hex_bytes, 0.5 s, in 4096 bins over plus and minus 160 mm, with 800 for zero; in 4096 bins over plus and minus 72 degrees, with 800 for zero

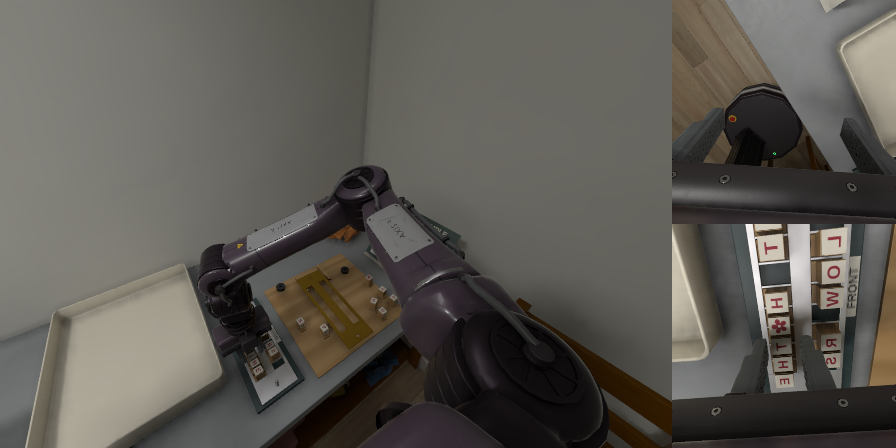R -203 609 323, 0 100 0, 80 0 60, 30. L -467 377 -32, 0 100 0, -1 0 100, 110. Base. Camera 668, 0 58 82, 100 0 0

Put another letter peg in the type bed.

8ADC936A77FF804742BAB801800801800800800000800800800
